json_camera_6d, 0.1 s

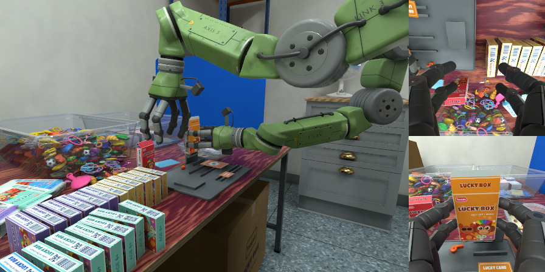R -33 0 812, -84 -3 55, 54 -16 82, 58, tips 18 -37 146, 18 37 147, -18 37 147, -18 -37 147. L -97 -5 612, -13 95 27, -53 17 -83, 63, tips 19 40 147, 18 -39 147, -18 -39 147, -18 40 147. Base. Camera 269, 1 -98 -20
{"right": {"position": [-0.033, 0.000, 0.812], "rotation": [-0.064, -0.986, -0.153, 0.543, -0.163, 0.824], "gripper": 0.058, "thumb": [0.018, -0.037, 0.146], "index": [0.018, 0.037, 0.147], "middle": [-0.018, 0.037, 0.147], "ring": [-0.018, -0.037, 0.147]}, "left": {"position": [-0.097, -0.005, 0.612], "rotation": [0.839, 0.251, -0.482, -0.528, 0.166, -0.833], "gripper": 0.063, "thumb": [0.019, 0.040, 0.147], "index": [0.018, -0.039, 0.147], "middle": [-0.018, -0.039, 0.147], "ring": [-0.018, 0.040, 0.147]}, "base": [0.000, 0.000, 0.000]}

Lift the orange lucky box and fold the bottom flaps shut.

{"right": {"position": [-0.031, 0.006, 0.815], "rotation": [-0.065, -0.986, -0.152, 0.543, -0.163, 0.824], "gripper": 0.044, "thumb": [0.018, -0.033, 0.146], "index": [0.018, 0.030, 0.146], "middle": [-0.018, 0.030, 0.146], "ring": [-0.018, -0.031, 0.146]}, "left": {"position": [-0.097, -0.005, 0.612], "rotation": [0.839, 0.251, -0.482, -0.528, 0.166, -0.833], "gripper": 0.063, "thumb": [0.019, 0.040, 0.147], "index": [0.018, -0.040, 0.147], "middle": [-0.018, -0.040, 0.147], "ring": [-0.018, 0.040, 0.147]}, "base": [0.000, 0.000, 0.000]}
